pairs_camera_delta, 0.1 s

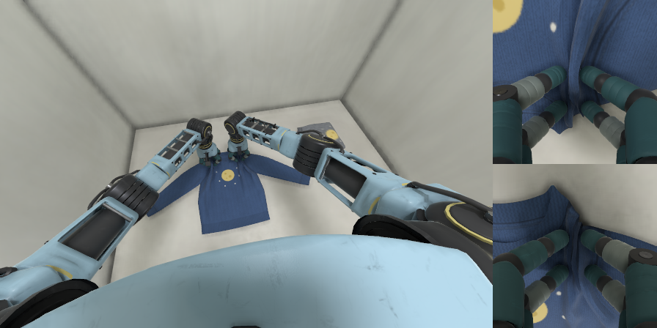R -37 -38 785, 0 50 87, 98 -17 10, 9, tips 19 -13 132, 19 13 132, -19 17 131, -19 -14 131. L -165 -13 771, 0 50 87, -98 17 -10, 11, tips 19 12 131, 19 -15 131, -19 -15 131, -19 14 131. Base. Camera 1479, 0 -50 -87

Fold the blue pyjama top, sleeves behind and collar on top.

R: position x=-3 y=+2 z=+2 rotation rx=-0.1 ry=+0.1 rz=+0.0 grip=-9 thumb thumb_x=+0 thumb_y=+7 thumb_z=-1 index index_x=+0 index_y=-6 index_z=+0 middle middle_x=+0 middle_y=-5 middle_z=+0 ring ring_x=+0 ring_y=+5 ring_z=+0 | L: position x=+4 y=+0 z=+2 rotation rx=+0.1 ry=+0.0 rz=+0.1 grip=-10 thumb thumb_x=+0 thumb_y=-6 thumb_z=+0 index index_x=+0 index_y=+5 index_z=+0 middle middle_x=+0 middle_y=+5 middle_z=+0 ring ring_x=+0 ring_y=-5 ring_z=+0 | base forward=+0 left=+0 turn_left=+0.0
